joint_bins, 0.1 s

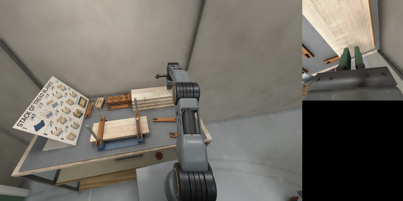R joints 12 56 52 0 64 -89, 683 -135 155, 15 -4 -99, 96 -22 15, 14. Torso joints 497. Base. Head -12 46. Camera 19 150 727, 68 -14 -72, -20 -98 0

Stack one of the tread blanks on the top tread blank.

121 130 124 128 130 129 38 128 128 128 128 128 128
